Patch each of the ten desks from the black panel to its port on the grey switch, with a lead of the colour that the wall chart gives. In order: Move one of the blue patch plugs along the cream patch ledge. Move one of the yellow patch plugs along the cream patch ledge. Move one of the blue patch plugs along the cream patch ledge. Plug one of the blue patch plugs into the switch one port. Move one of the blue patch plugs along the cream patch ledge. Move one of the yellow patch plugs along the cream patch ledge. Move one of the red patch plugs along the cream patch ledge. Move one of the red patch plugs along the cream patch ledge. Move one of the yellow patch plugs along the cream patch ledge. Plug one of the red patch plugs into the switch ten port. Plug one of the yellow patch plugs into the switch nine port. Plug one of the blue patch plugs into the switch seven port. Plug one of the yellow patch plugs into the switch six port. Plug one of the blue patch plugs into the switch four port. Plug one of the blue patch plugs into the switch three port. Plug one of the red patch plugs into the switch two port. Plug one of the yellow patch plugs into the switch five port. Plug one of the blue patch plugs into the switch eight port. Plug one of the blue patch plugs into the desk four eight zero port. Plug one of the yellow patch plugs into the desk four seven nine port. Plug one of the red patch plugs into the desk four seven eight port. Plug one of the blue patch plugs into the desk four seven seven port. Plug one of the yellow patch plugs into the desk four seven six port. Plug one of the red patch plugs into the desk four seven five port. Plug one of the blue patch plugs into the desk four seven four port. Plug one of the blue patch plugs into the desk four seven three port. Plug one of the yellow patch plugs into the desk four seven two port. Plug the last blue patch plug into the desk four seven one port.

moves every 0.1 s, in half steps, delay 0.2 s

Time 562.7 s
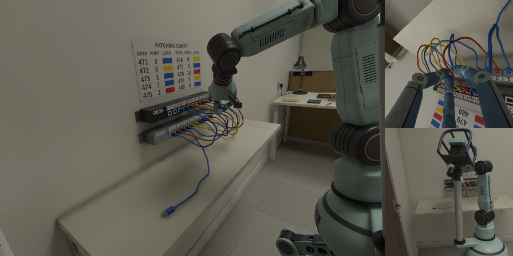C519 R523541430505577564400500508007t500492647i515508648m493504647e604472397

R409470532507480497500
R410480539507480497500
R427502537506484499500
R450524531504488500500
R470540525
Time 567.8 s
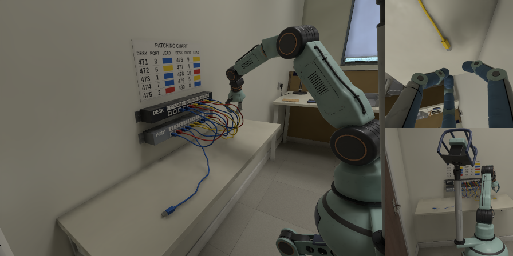C519 R562575532513591540471465589019t500492647i531518647m493504647e591489433

R499522498
hold
R500500500
hold
R500502500
R502512499
R504524498
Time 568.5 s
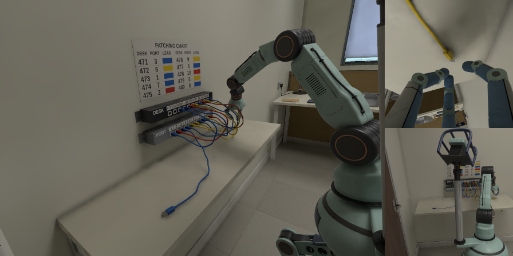C519 R562584532512591541475463589019t500492647i531518647m493504647e590491435

R505538498
R505546496499500498500
R503542497
R500534500
R495518502
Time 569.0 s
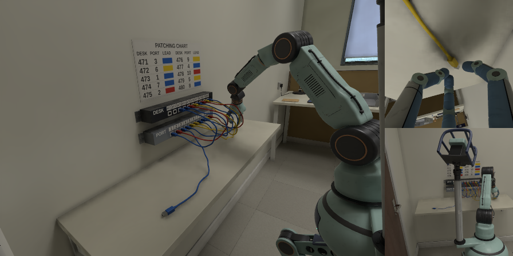C519 R563591531512591541475463589019t500492647i531518647m493504647e589493437

R490508502
R486502504
R486502504
R488500503
R493500503
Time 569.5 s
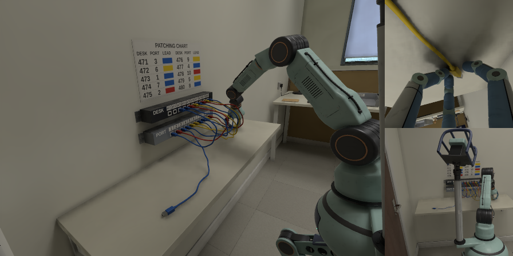C519 R561596531513591540474464590019t500492647i531518647m493504647e587495440

hold
hold
hold
hold
Ri492495503
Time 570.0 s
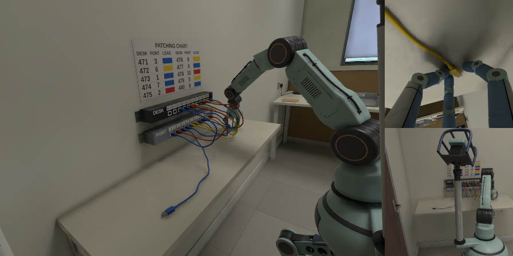C519 R559596532513591540474464590019t500492647i531518647m493505647e586496440

Ri485491497
Ri482490494
Ri483490493
Ri484490491
Rt500501499i485489491
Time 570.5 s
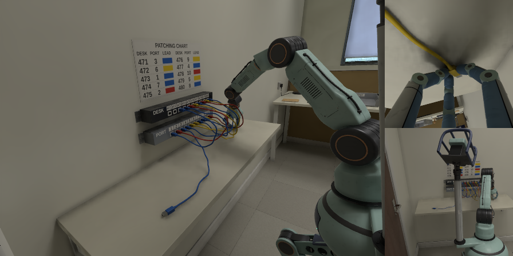C519 R559596532513591540474464590010t500492647i519512646m493504647e586496440

Rt500503498i486489491m502501499
Rt500505497m503502498
Rt500506497m504503498
Rt500508496m505503498
hold
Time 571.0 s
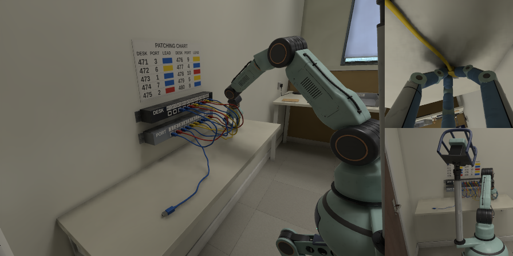C519 R559596532513591541474463589009t500490647i515511644m492503647e586496440

hold
R500498500
R500492500
R500484500
R500478500
